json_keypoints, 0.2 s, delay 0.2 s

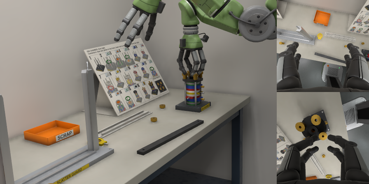R 486 -94 163, 0 0 -100, -94 34 0, 26, tips 18 -21 146, 18 21 146, -18 21 146, -18 -21 146. L 468 321 348, 47 8 -88, 17 -99 0, 126, tips 18 74 147, 18 -74 147, -18 -74 147, -18 74 147. Base. Camera -246 1350 478, 55 -80 -23, -83 -56 -5
{"right": {"points": [485.2, -93.8, 283.5, 507.0, -101.9, 163.5, 464.1, -86.6, 163.4], "thumb": [18.3, -20.7, 146.0], "index": [18.4, 20.8, 145.7], "middle": [-18.4, 20.6, 145.8], "ring": [-18.4, -20.6, 145.7]}, "left": {"points": [412.6, 311.9, 454.1, 481.0, 249.5, 348.4, 455.8, 393.4, 348.1], "thumb": [18.4, 73.9, 146.6], "index": [18.4, -74.1, 146.6], "middle": [-18.4, -74.1, 146.6], "ring": [-18.4, 74.0, 146.6]}, "base": [0.0, 0.0, 0.000]}

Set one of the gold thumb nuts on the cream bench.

{"right": {"points": [484.7, -94.7, 272.3, 506.2, -102.6, 152.4, 464.0, -87.5, 152.2], "thumb": [18.2, -18.3, 146.9], "index": [18.4, 19.2, 146.5], "middle": [-18.4, 19.0, 146.6], "ring": [-18.4, -18.9, 146.5]}, "left": {"points": [412.4, 312.0, 454.1, 480.9, 249.5, 348.5, 455.7, 393.5, 348.1], "thumb": [18.4, 74.0, 146.6], "ring": [-18.4, 74.1, 146.5]}, "base": [0.0, -0.2, 0.000]}
